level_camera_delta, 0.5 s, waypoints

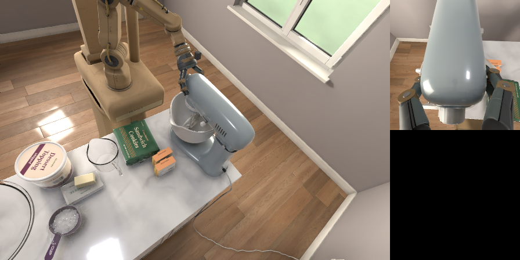R 101 523 561, 48 66 -57, -75 -3 -66, 87, tips 0 -52 122, 10 49 122, -10 48 124. Camera 1707, 15 81 56, 98 -19 0

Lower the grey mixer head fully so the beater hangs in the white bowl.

R496496503501500498506t500496500i500503500m500503500
